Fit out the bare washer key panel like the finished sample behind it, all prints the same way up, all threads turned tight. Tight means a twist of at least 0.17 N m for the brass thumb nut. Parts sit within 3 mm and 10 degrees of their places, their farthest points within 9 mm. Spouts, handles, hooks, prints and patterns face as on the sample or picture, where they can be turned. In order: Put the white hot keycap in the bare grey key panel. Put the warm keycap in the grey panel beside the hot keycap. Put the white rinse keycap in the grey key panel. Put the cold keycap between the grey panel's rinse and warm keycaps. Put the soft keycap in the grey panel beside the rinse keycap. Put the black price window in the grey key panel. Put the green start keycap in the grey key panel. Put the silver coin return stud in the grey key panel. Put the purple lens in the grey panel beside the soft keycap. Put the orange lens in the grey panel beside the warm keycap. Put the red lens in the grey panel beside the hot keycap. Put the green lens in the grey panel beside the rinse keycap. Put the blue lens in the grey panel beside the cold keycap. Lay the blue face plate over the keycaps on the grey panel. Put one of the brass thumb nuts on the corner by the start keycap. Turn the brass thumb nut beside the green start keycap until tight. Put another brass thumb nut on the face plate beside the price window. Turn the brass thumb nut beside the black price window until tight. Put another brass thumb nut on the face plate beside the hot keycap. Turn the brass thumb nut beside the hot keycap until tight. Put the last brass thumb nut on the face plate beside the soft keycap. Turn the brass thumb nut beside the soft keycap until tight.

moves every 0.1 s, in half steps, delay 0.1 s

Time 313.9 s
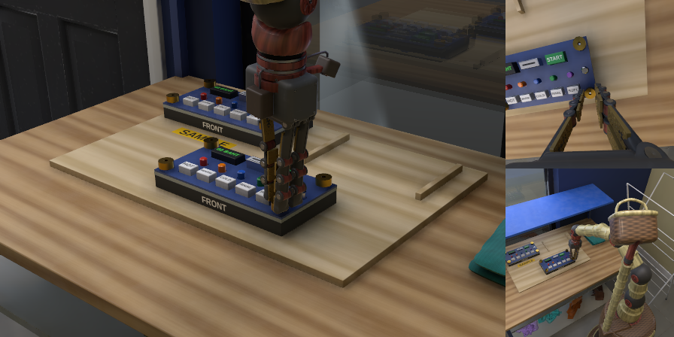C525 R505628507496600506564507423022e457508426

hold
hold
R499498496500524500500
R499498496498552501500
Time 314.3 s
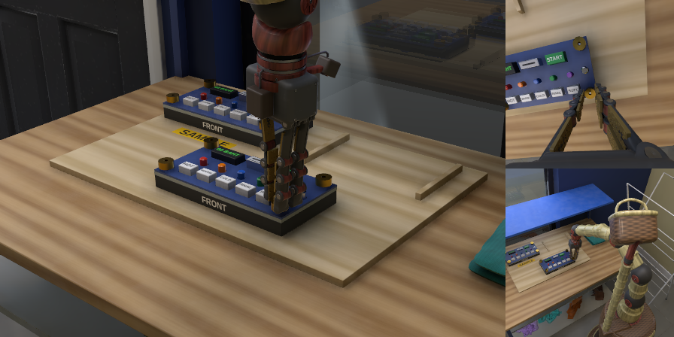C525 R505628507496600506560507420022e457508426

R499498496497586505500
R499498496497610508500
R499498496497624508500
R499498496497628508500
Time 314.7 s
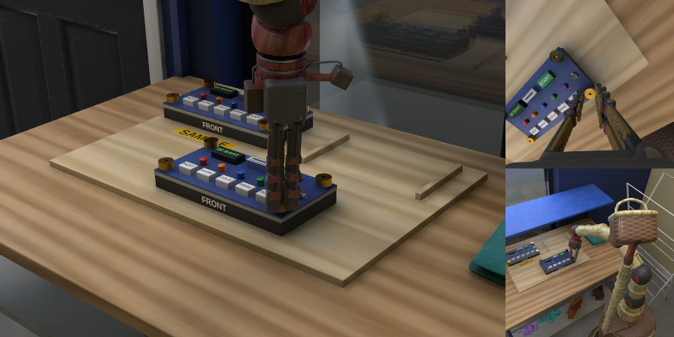C525 R506628507497600507495506400022e457508426

R499498496495628510500
R499498496495628510500
R499498496495628510500
R497498497495628510500
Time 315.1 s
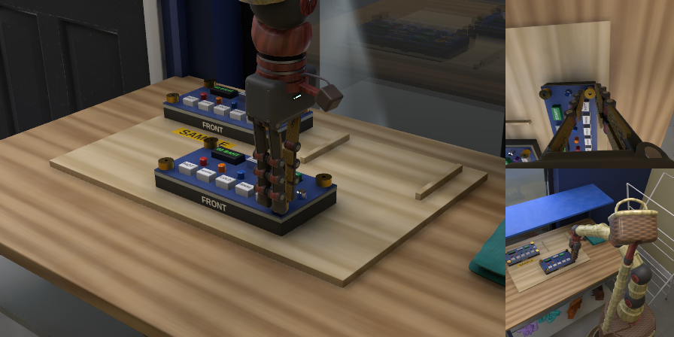C525 R506628507497600507419502441022e457507426

R497496497495628510500
R499496498495628510500
R499496498495628510500
R499496498498628510500
